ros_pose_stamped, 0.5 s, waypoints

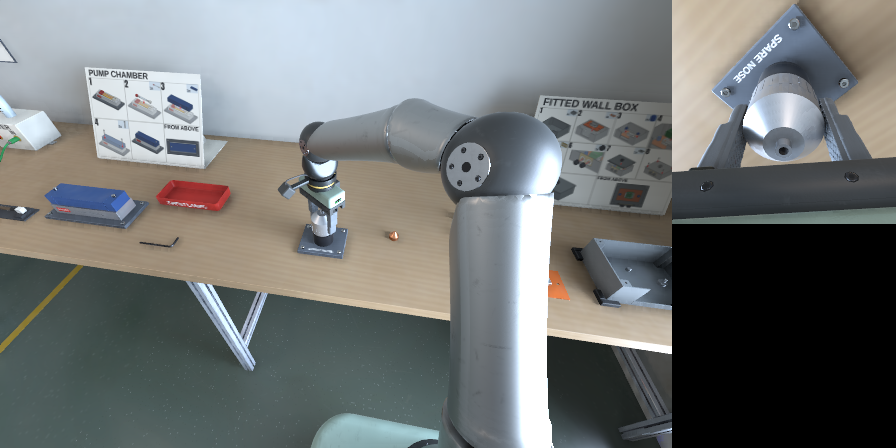R 511 281 77, 0 0 -100, 62 79 0, 55. Base. Head 10 46. Camera 12 163 594, 69 12 -72, 17 -99 0
pose: {position: {x: 0.5114, y: 0.2814, z: 0.0768}, orientation: {x: -0.325, y: -0.946, z: 0.002, w: 0.000}}
gripper: {position: 0.0554}
base: {forward: 0.0000, left: 0.0000, turn_left: 0.000}
head: {pan: 0.168, tilt: 0.798}

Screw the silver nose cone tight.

pose: {position: {x: 0.5110, y: 0.2834, z: 0.0768}, orientation: {x: -0.768, y: -0.641, z: 0.001, w: 0.001}}
gripper: {position: 0.0453}
base: {forward: 0.0004, left: 0.0000, turn_left: 0.000}
